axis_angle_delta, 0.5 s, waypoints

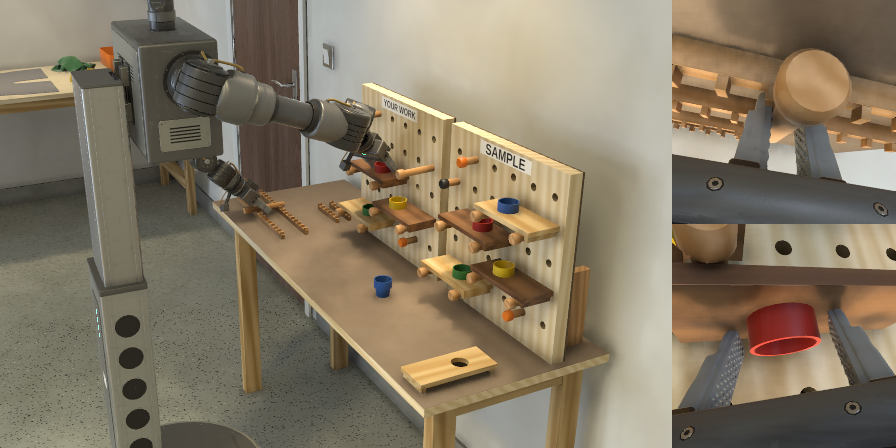R 682 112 281, 64 32 -70, -47 88 -2, 66. L 465 564 21, 71 4 -70, -6 100 0, 18. Base. Camera -371 -2042 1076, 36 85 -38, 92 -39 -1

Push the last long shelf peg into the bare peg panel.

right position: -2.4 -1.7 2.0
left position: 0.0 -1.0 3.7; rotation: -0.35 0.90 -0.26 0.1; gripper: 0.0
base: 0.0 0.0 0.0
